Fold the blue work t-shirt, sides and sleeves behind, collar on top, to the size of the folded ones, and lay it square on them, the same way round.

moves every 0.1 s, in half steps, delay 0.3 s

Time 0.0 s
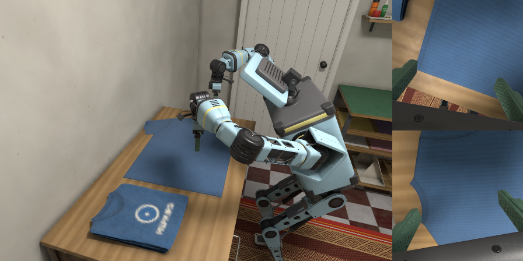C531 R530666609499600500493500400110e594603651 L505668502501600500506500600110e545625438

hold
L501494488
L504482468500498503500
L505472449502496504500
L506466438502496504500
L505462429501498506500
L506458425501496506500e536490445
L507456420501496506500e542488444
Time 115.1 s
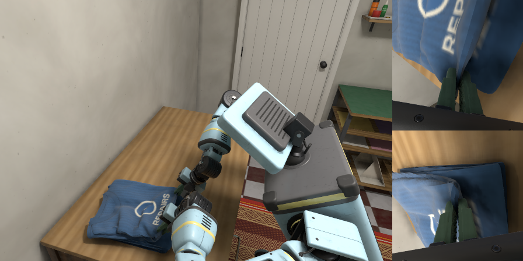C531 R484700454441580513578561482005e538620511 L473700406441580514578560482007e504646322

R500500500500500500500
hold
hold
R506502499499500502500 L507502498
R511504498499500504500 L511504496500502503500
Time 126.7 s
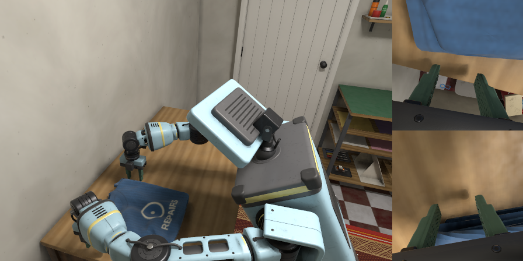C531 R430712488500600500597500477050e506652504 L416713397500600500597500477050e475653349

R499500494500498500500 L503498510
R498500493 L503498512502498501500
R498500493 L502500511
R499500492 L503500510
R499500492 L502500511
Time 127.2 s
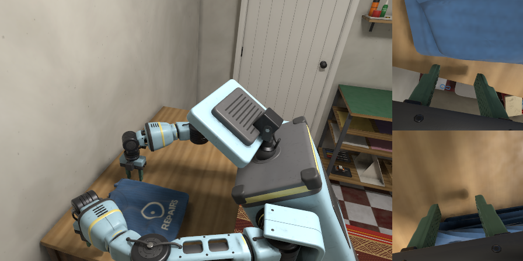C531 R430712488500600500597500478050e505652504 L416713398500600500597500477050e475653350

R498500493 L502500511
R498500493 L502500511
R499500492 L502498511
R499498492 L502498511
R499498492 L503498510
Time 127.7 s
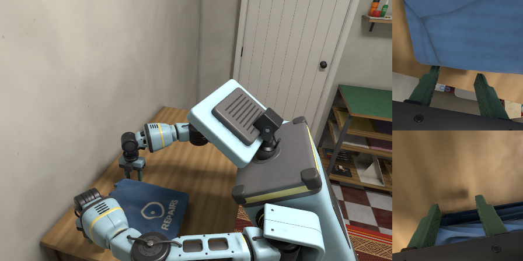C531 R430712486500600500597500478050e505652502 L417713401500600501598500478050e475653351

R497498490 L503500510
R496500492 L503500510
R498500493 L503500510
R499498492 L501498508
R499498492 L501498508
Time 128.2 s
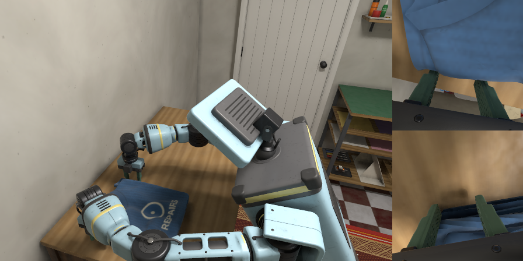C531 R429712483500600500598500478050e504652499 L417713404500600501597500478050e475653353

R499498494 L501496508
R499496494 L502496507
R498494496 L501492506
R498492496 L500490503
R499490494 L500490503
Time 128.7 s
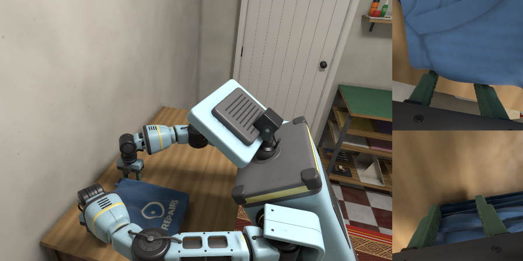C531 R429711481500600500598500478050e504652497 L417712406500600500598500478050e475653354

R498490493 L500492503
R498494493 L502494504
R499496492 L502496504
R499498492 L501498506
R499498492 L501498506
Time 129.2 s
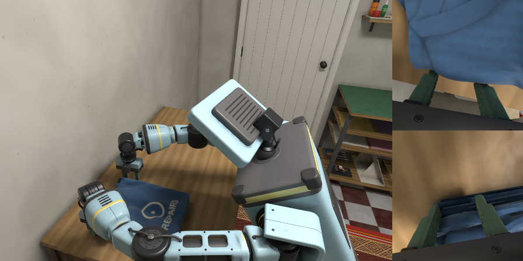C531 R428709480500600500598500478050e504651495 L418710407500600501597500478050e475652355

R497500490 L501498506
R498500489 L502498507
R498500489 L501500506
L500500503
hold
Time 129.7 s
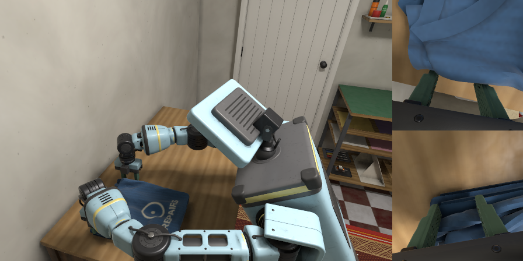C531 R428709477500600500598500478050e503651492 L418709409500600501597500478050e475651356

hold
hold
R503500510 L497500490498500499500e501490498
R504500518 L496500482e500492493
R505498524 L495498479
R505498521 L495500479
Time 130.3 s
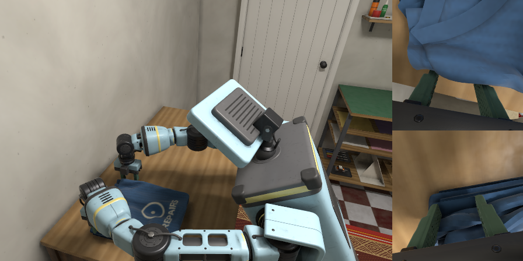C531 R428709476500600500598500478050e503652491 L418709409500600500597500478050e475651356

R503496520 L494498481
R504498515 L496498485
R504498515 L496498485
R503496512 L498496486
R504488511 L498488489
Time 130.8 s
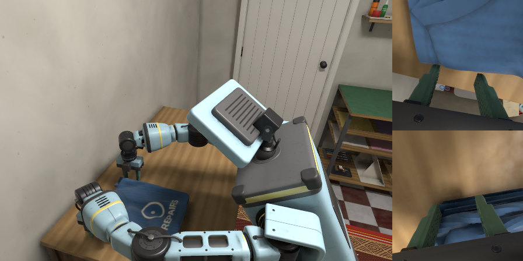C531 R429708482500600500598500478050e504651498 L417709404500600500597500478050e475650354

R504480511500502500505 L500478490499502502505
R506468509e507474518 L503468490
R507458508502500501504 L504460491502500501508
R509452504 L506452492
R510450500499500502504 L508450493500500503504e502472487
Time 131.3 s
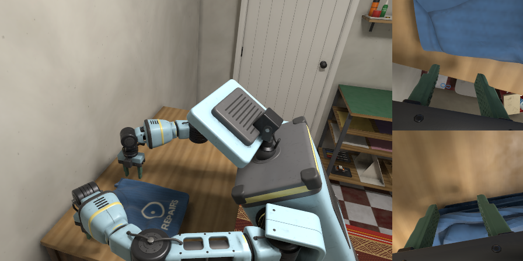C531 R430705485500600500597500477055e505649502 L417705400500600499597500477055e475649351

R510452500500500503500 L508452496e503472490
R511454498500500503504 L512454497499500502504e506474489
R515454496 L515454496500500503500e505474484
R518450493500500503504 L517450498503500502504
R525458493 L522458494500500500500
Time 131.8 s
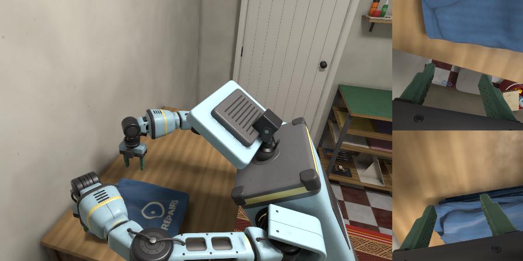C531 R433692486498600501597502477067e507641508 L419693398498600500597502477067e476643347

R525446493500500503505 L521446495500500503505
R528450493500500503500 L525450496500500503500
R532448491500500503505 L528448496500500503505
R534448491500500503500e522464524 L532446494500500503500
R537446490500500503505 L535446493502500504505
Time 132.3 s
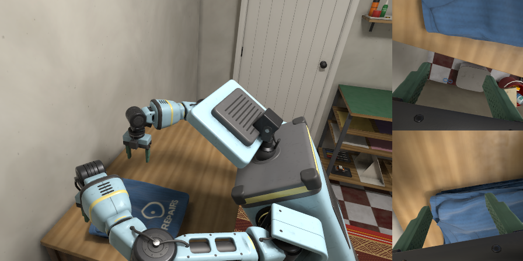C531 R439678484495600501597505477076e511633514 L424679397495600501597505477076e478637342

R540444487500500503500 L538444493
R544444485502500504505 L539444494500500503505e515470479
R546442485502500504500 L542442494500500503500e517468480
R549440484500500503506 L545440493502500504506e516470482
R550440483499500504500 L548440493502500504500
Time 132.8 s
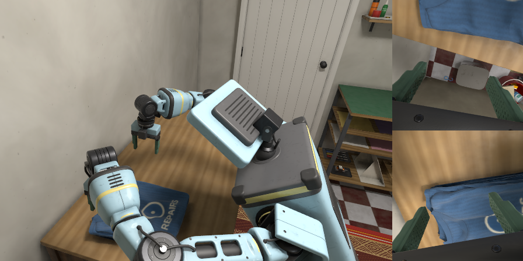C531 R449663481492600502597509477091e516624521 L433664396492600502597509477091e481630335

R553438479501498506506 L549438494502500504507
R555438479502498504500e527462507 L550438493499500504500
R557436477502500504507e528458503 L552434494501500506506
R561434475499500504500e529460501 L555434496502500504500
R558438476499500504500 L554438495502500504500
